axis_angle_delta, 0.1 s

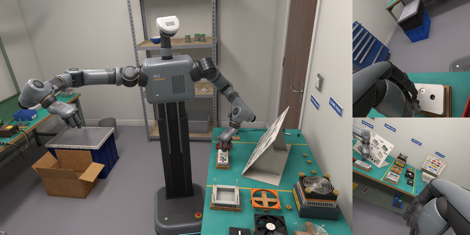R 500 -418 434, -12 15 -98, 43 90 8, 0, tips 24 44 80, 24 48 124, 6 44 75, -13 40 67. L 255 292 85, -3 9 -100, -43 90 9, 14, tips 16 -32 123, 25 -62 125, 6 -63 125, -14 -42 56. Base. Camera 1491 -17 910, -90 2 -44, 6 99 -8

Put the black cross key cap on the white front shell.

right position: 0.0 0.0 0.0; thumb: -0.1 -0.1 0.0; index: 0.0 -0.1 0.0; middle: 0.0 0.0 0.1; ring: 0.0 0.0 0.0
left position: -2.2 -1.0 -0.4; rotation: 0.89 0.45 -0.02 4.4; gripper: 0.0; thumb: 0.1 -1.2 -0.4; index: -0.1 0.7 -0.2; middle: 0.0 0.5 -0.2; ring: 0.0 0.1 0.1
base: 0.0 0.0 0.0
